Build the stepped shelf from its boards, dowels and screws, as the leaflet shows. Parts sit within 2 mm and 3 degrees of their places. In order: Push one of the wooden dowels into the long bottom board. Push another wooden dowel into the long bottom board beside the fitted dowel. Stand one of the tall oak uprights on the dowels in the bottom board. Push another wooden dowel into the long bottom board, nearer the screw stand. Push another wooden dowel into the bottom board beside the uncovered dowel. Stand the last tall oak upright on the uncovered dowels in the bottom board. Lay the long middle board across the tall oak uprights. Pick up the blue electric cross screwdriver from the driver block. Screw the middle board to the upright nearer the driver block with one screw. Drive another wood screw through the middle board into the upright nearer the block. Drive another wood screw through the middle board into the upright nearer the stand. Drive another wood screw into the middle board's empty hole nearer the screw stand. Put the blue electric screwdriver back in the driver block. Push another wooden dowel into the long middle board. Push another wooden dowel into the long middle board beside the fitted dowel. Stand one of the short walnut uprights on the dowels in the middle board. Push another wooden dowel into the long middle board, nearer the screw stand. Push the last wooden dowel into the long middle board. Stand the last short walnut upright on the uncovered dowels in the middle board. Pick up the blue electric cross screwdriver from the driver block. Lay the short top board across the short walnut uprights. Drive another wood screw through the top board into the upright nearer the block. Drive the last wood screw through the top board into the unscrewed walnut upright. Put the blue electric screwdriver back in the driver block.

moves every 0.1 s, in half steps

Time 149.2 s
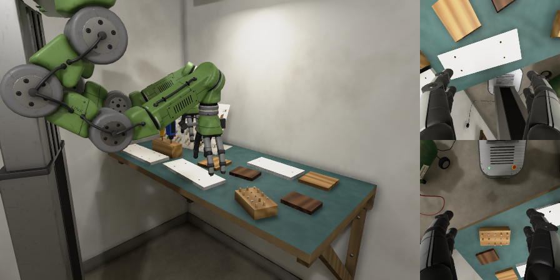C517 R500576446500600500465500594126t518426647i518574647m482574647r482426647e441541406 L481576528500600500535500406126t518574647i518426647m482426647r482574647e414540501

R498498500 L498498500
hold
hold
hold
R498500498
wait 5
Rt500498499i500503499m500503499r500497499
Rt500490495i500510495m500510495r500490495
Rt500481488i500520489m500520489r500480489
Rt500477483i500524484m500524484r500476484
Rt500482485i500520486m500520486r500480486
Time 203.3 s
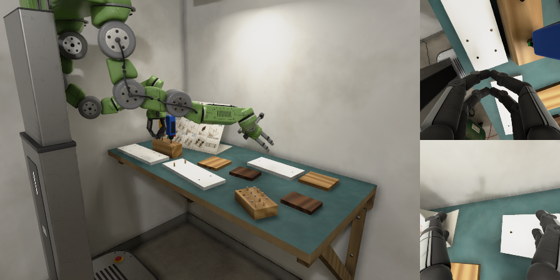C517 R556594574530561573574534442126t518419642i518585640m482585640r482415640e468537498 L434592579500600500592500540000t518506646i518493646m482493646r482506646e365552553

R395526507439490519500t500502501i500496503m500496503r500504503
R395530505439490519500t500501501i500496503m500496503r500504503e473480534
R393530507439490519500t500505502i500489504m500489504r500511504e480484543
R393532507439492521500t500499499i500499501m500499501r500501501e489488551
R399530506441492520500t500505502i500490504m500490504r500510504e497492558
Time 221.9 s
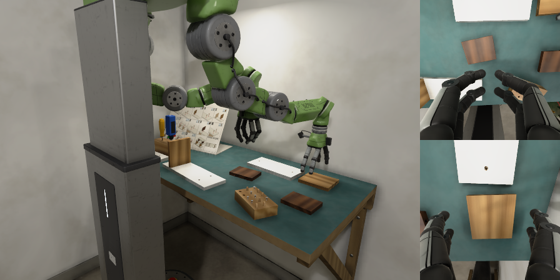C517 R615609521500600500570500571126t519421644i518579644m482579644r482421644e552537477 L541580523500600500564500423015t518516646i518484646m482484646r482516646e466536516

R493500505
R492504509
R490504510
R490504512
R490504512
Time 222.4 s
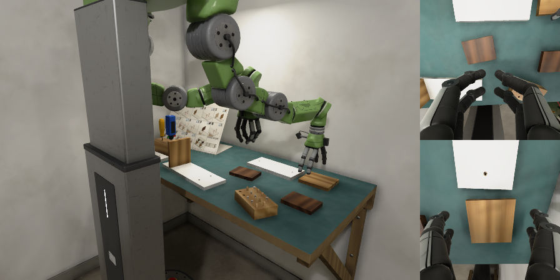C517 R614611524500600500570500571126t519421644i518579644m482579644r482421644e551537478 L541580523500600500564500423015t518516646i518484646m482484646r482516646e466536516

R490502510
R493500507
hold
R496498499
hold
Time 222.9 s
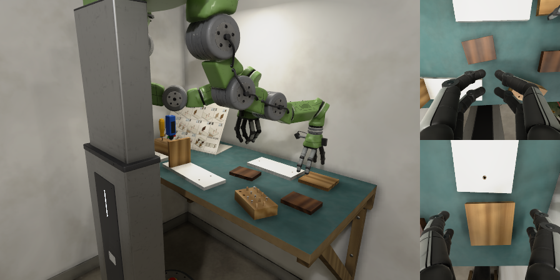C517 R613611525500600500570500571126t519421644i518579644m482579644r482421644e551537479 L541580523500600500564500423015t518516646i518484646m482484646r482516646e466536516

hold
hold
hold
R498496500
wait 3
R498504500
R498512500
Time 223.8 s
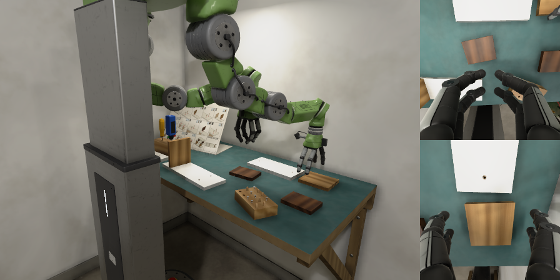C517 R613612525500600500570500572126t519421644i518579644m482579644r482421644e551537479 L541580523500600500564500423015t518516646i518484646m482484646r482516646e466536516

R498524498
R498532498
R500536500
R498536500
R498530500
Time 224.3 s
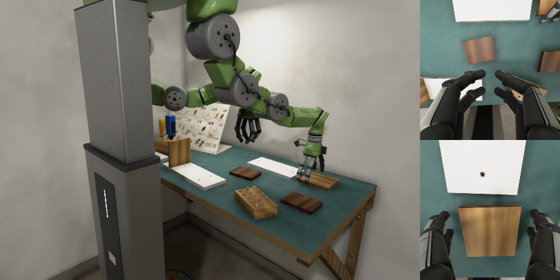C517 R613621525500600500570500571126t519421644i518579644m482579644r482421644e553538480 L541580523500600500564500423015t518516646i518484646m482484646r482516646e466536516

R498522500
R498512500
R496506499
hold
hold
Rt500504502i500496502m500496502r500503502
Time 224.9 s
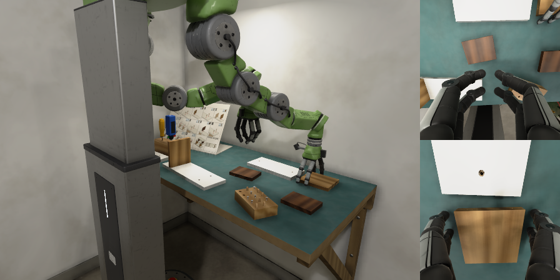C517 R613624525500600500570500571126t519421644i518579644m482579644r482421644e553538481 L541580523500600500564500423015t518516646i518484646m482484646r482516646e466536516

Rt500510503i500490502m500490502r500509503
Rt500513502i500486502m500487502r500513502
Rm500489501r500512501
Rt500504500i500489500m500489500r500511500
Rt500495500i500498501m500498501r500501501
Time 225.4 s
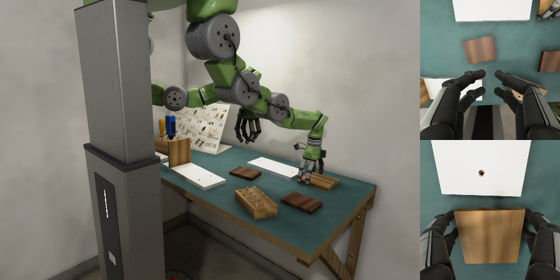C517 R613624525500600500570500571117t519433646i518566646m482566646r482433646e553538481 L541580523500600500564500423015t518516646i518484646m482484646r482516646e466536516

Rt500507504i500474504m500474504r500526505
Rt500527505i500450499m500450499r500553500
Rt500542503i500432489m500432489r500572490
hold
hold
R498492500
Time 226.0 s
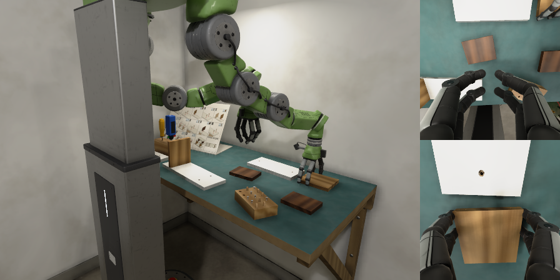C517 R613624525500600500570500571113t519432648i518562648m482562648r482433647e553538481 L541580523500600500564500423015t518516646i518484646m482484646r482516646e466536516

R498484500
R498472498
R495462493
R492454478
R488450463
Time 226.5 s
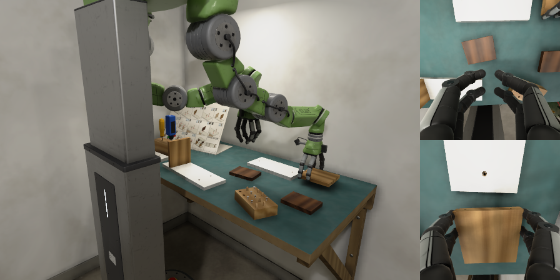C517 R613617523500600500570499571113t519432648i518562648m482562648r482433647e551539478 L541580523500600499564500423015t518516646i518484646m482484646r482516646e466536516

R483450438
R479452417
R475454402
R473454395
R473456393
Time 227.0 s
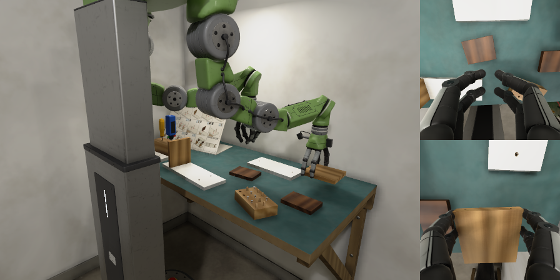C517 R608605501501600501570499571113t519432648i518562648m482562648r482433647e540544464 L541580523500600499564500423015t518516646i518484646m482484646r482516646e466536516

R473456393e460512450
R475460404
R481466417
R485476440
R489484461
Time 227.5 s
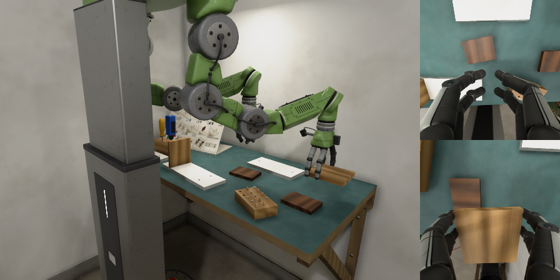C517 R603596478501600501570499571113t519432648i518562648m482562648r482433647e530546453 L541580523500600500564500423015t518516646i518484646m482484646r482516646e466536516

R493492482
hold
R498498500498500500500
hold
hold
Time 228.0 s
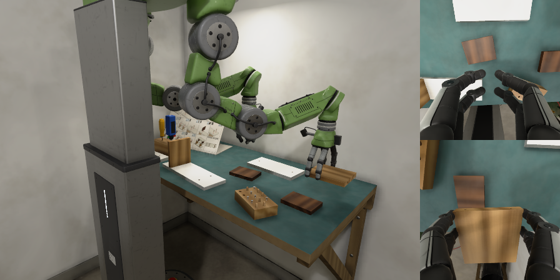C517 R602595476500600500570500571113t519432648i518562648m482562648r482433647e530546452 L541580523500600500564500423015t518516646i518484646m482484646r482516646e466536516

B494498500
Rr500572489 B482494500
B469490499
B458486499
B449483499
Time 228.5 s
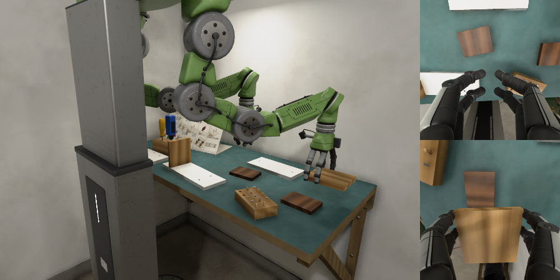C517 R597595466500600499570500571113t519432648i518562648m482562648r482433647e524546441 L536581513500600499563499423015t518516646i518484646m482484646r482516646e460536506

B442481499
B439480499
B439480499
B441481499
B446483499
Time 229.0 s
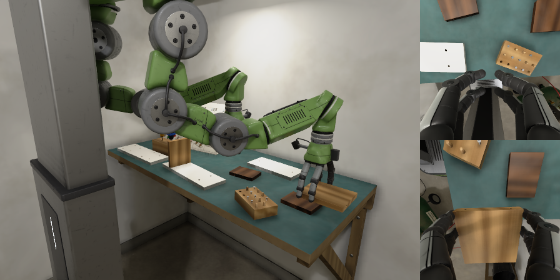C517 R581595435500600500570500571113t519432648i518562648m482562648r482433647e509546412 L521580483500600500563500423015t518516646i518484646m482484646r482516646e446536477

B454485499
B464488500
B475492500
B487496500
hold
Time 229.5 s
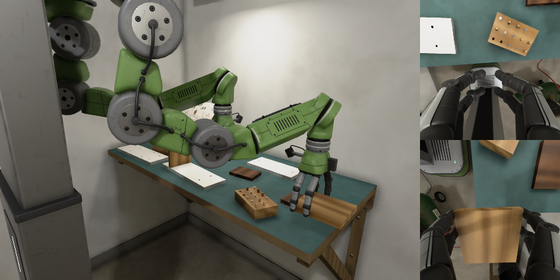C517 R572595419500600500570499571113t519432648i518562648m482562648r482433647e500546396 L512580466500600500563500422015t518516646i518484646m482484646r482516646e437536461

hold
hold
hold
hold
hold
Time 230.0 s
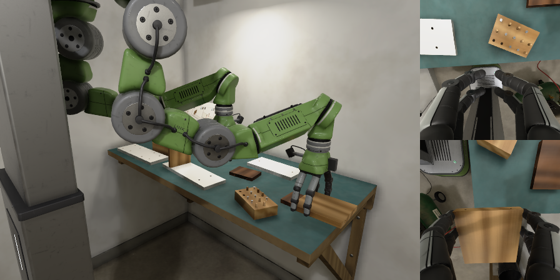C517 R573595420500600500570500571113t519432648i518562648m482562648r482433647e501546396 L513580467500600499563500422015t518516646i518484646m482484646r482516646e438536461

hold
hold
hold
hold
L508510503500496500500
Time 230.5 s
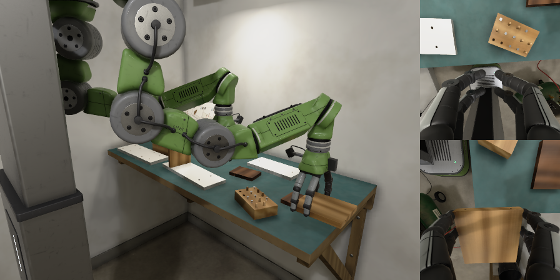C517 R573595420500600500570500571113t519432648i518562648m482562648r482433647e501546396 L512581467500600499563500422015t518516646i518484646m482484646r482516646e438536461

L519522508500492500500
L537544519500486498500
L554562528500482498500
L567578535500478498500
L571582535500476498500
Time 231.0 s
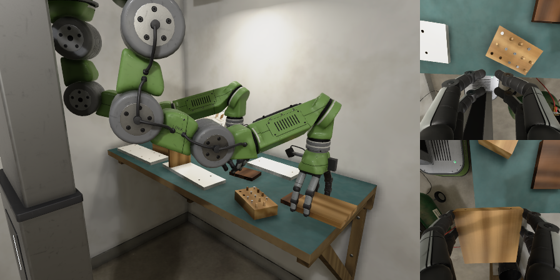C517 R573595420500600500570500571113t519432648i518562648m482562648r482433647e501546396 L524594473499600500573500431015t518516646i518484646m482484646r482516646e448540463

L558574529500478498500
L543562522501484496500
L522542512501490496500
L508524503
hold
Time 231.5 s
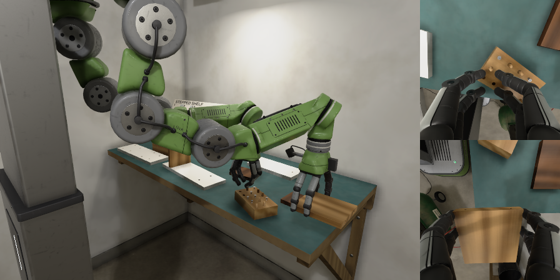C517 R573595420500600500570500571113t519432648i518562648m482562648r482433647e500546396 L534608477499600500581500441015t518516646i518484646m482484646r482516646e458541466

Rt500539502r500573489
L496500501
hold
hold
hold
